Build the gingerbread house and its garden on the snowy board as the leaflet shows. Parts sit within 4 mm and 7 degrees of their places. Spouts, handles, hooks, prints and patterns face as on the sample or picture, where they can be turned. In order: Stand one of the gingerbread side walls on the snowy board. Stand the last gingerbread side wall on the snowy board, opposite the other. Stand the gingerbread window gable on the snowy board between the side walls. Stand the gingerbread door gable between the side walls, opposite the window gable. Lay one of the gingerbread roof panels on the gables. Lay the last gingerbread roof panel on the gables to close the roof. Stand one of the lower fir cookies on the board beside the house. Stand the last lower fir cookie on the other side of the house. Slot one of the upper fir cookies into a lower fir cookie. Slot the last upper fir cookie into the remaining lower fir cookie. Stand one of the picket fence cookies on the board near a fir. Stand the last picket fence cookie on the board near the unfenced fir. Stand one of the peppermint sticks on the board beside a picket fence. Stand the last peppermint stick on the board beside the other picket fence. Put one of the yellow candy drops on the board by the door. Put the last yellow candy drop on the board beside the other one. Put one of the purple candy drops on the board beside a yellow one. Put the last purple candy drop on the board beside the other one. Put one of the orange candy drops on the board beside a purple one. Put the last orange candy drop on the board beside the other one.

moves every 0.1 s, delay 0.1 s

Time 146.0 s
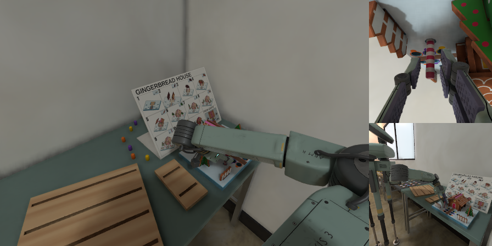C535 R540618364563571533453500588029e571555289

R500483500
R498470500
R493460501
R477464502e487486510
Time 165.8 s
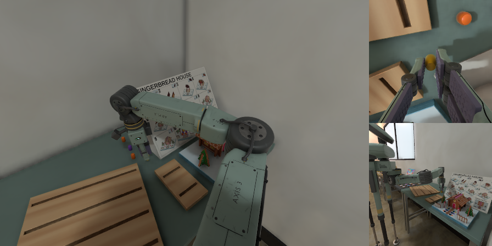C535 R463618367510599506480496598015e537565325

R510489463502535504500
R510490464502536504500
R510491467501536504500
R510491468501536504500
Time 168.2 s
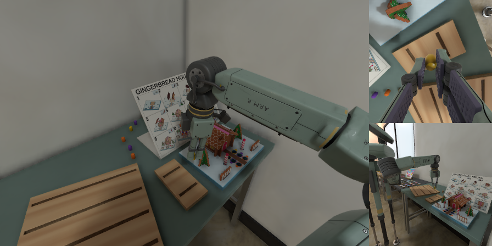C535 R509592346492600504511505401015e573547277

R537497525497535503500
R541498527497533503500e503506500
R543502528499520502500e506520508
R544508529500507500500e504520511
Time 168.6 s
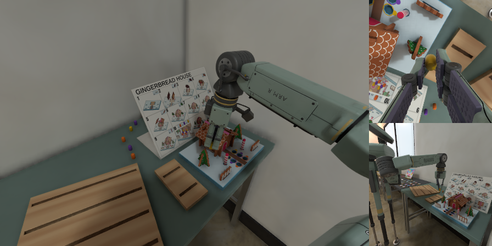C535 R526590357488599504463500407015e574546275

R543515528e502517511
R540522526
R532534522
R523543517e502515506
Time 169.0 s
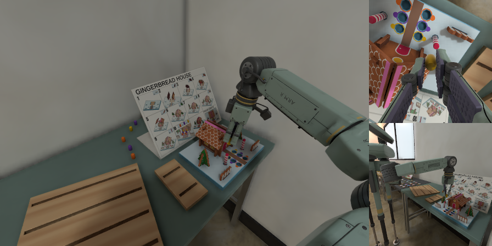C535 R544598368488599504460499408015e575554280

R509544511
R498539507
R492529504
R493516503
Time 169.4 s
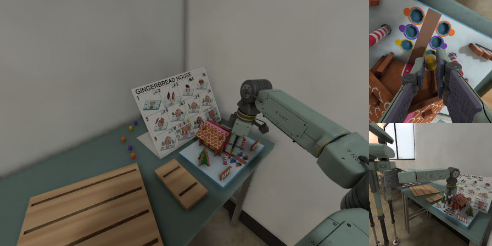C535 R548615373489599504460500408015e576561282

R496507501
hold
hold
hold
R500502500
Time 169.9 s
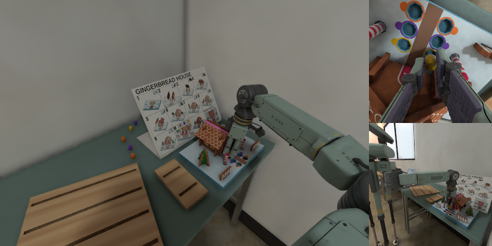C535 R546618373489599505461500408015e576563283

R500504500
R500506500
R500507500
R500507500
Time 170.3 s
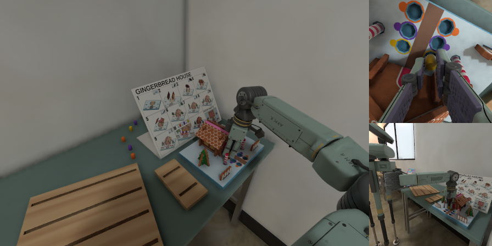C535 R546620373489599505461500408015e576563283

R500507500
R500506500
R500505500
hold
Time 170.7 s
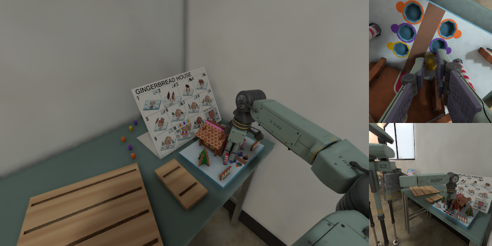C535 R546623373489599505461500408015e576565283

hold
hold
R500500500500500500510
R500500500500500500506
hold
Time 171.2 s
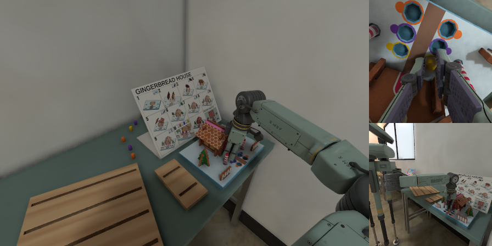C535 R546623373489599505461500408017e577565283

hold
R500496500
R500489500
R500475498
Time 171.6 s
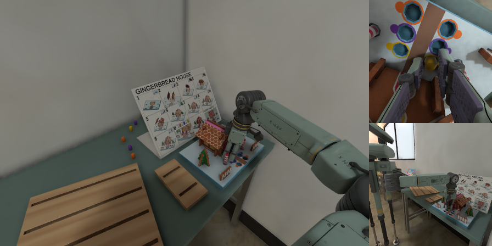C535 R546623373489599505461500408022e576565283

R500461496
R500455489
R499458477
R494474466
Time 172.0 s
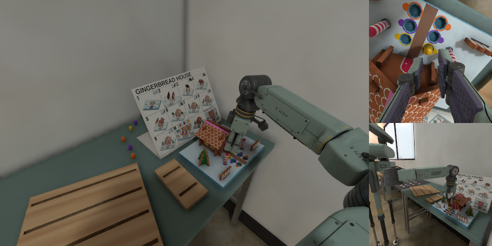C535 R546608371489599505461500408022e576557281

R485494459
R473510461e510502472
R461515470e505504488
R452513483
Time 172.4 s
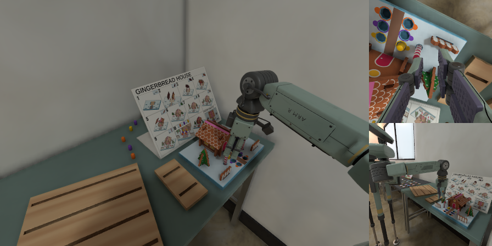C535 R540603355489599505461501408022e579553268

R446507495
R443500504500498500500
R445495510502494499500
R446492514505490497500
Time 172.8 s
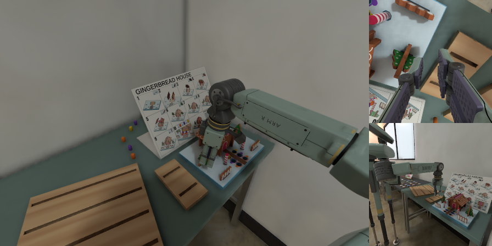C535 R518606352490599505462501408022e576551275

R448491517507486496500
R448490520508482494500e475500543
R449490522509480493500e473508545
R450490523509478492500e468503543
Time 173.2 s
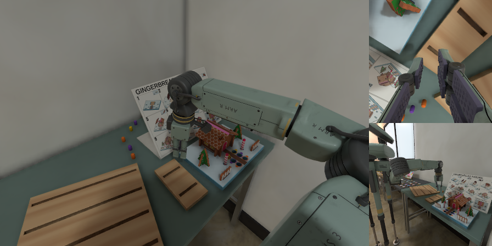C535 R495602359495599512481511402022e566547292

R452489523509477490500e464504542
R452489525510477489500e459501539
R451490528509477488500e454497535
R453490529508476487500e452502534
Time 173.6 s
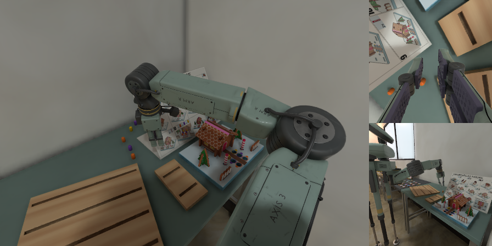C535 R473598370503597525517524404022e550549311

R453491530508476486500e450502530
R456494532508477485500e449497523
R456495534507477484500
R459498537506479484500
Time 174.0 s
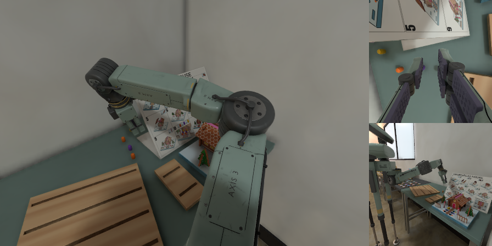C535 R453594383512592537554525420022e528548324

R461503541506480484500
R466509544505481484500
R473515545504483485500
R481523545504485487500
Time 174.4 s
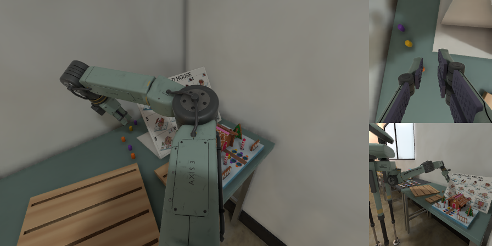C535 R436595400521585548580513442022e504548330

R489530545503488489500
R496534540502492492500
R502535531502496496500
R505531520
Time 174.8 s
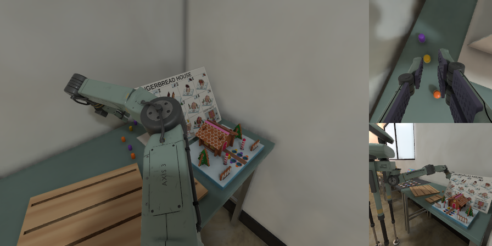C535 R430607418526580554590500457022e488558333

R504523510
R503513503
R502505501
hold
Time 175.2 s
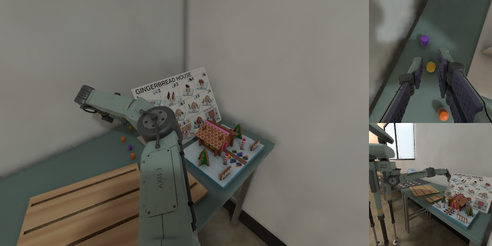C535 R430617423526579556591499458022e486563334

hold
hold
R501506500500500500510
R501511501
R501514501
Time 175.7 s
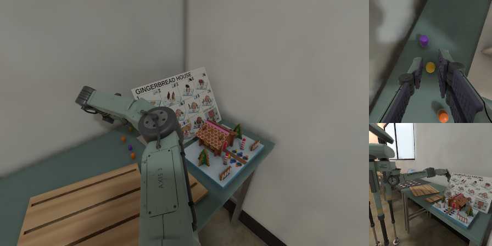C535 R431618423526579556591500458022e487564334

R500513500
R500513500
R500512500
R500510500
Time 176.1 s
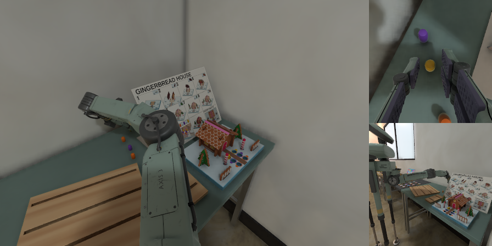C535 R431623424526579556591500458032e487567335

R500507500
hold
hold
hold
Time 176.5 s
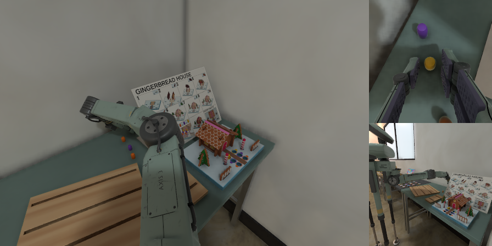C535 R431627424526579556591500458032e487568335

R500500500500500501478
hold
R500500500500500500500
hold
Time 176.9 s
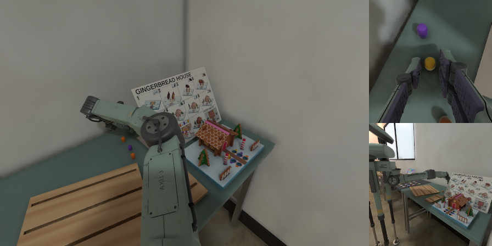C535 R431627424525579556591500458022e487568335

hold
hold
hold
hold
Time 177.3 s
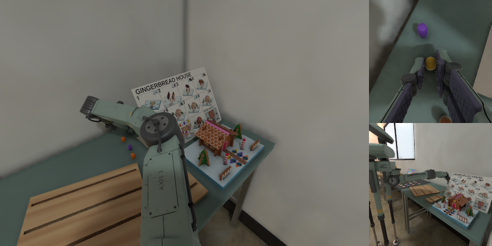C535 R431627424526579556591500458016e487568335

R500496500500500500504
R500489500
R499482492500498500500
R497478478499495500500
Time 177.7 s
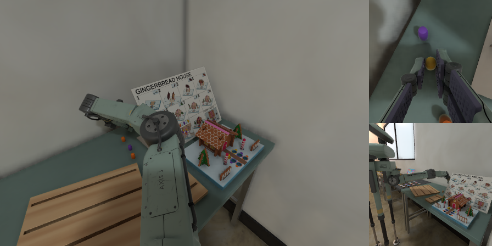C535 R431624423525579556591500459016e487567335

R495480464498490500500
R495486453498485500500
R496492449498483501500
R497494449498482501500
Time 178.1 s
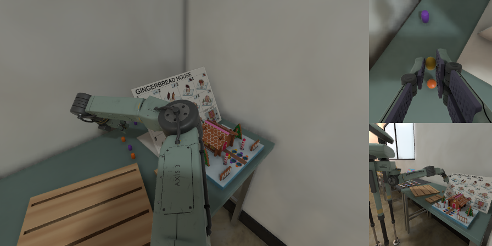C535 R429616407515579559597500475016e499559333

R498494450498481500500
R500494451499481500500
R501498450500481500500
R501503448500481500500e533509494
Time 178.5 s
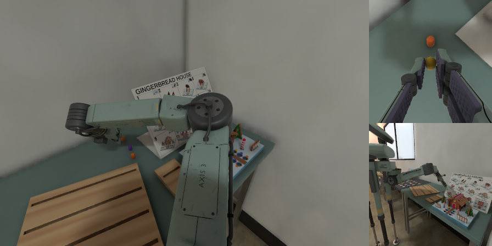C535 R428613385498580560600501503016e515552329

R500511453500483500500e528519498
R499520469501488500500
R498524482501492500500
R499520492500496500500
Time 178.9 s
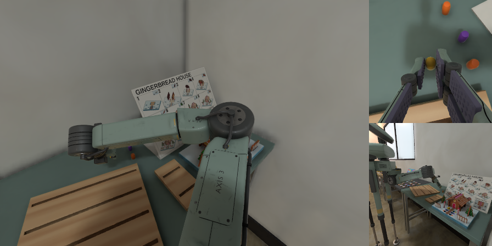C535 R428620368485579560597500524016e526557328

R500512498
hold
R500501500
hold
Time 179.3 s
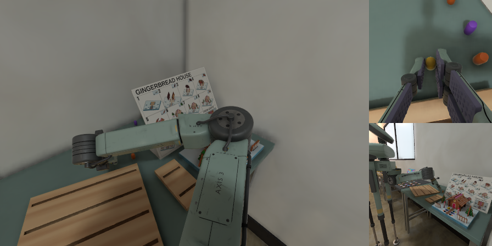C535 R428624367484579559596500526016e527560328

hold
R500503500
R499505500
R499506500
R500506500
R500505500
